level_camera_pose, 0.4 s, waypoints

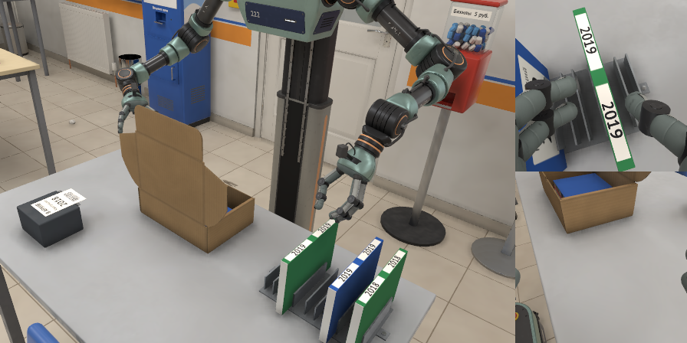R -360 595 1331, 41 38 -83, -89 -4 -45, 126, tips 0 -75 146, 12 74 147, -12 74 147. L 185 520 767, -50 77 -40, -54 9 84, 38, tips 0 28 146, 12 -27 146, -12 -27 147. Base. Camera 732, 3 49 87, 100 -6 0
R410649583541538417411496455126t500500500i500500500m500500500 L546630442450577460446509584038t500500500i500500500m500500500 B500500500

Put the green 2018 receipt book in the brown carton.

L574637412463582456423499563038t500501500
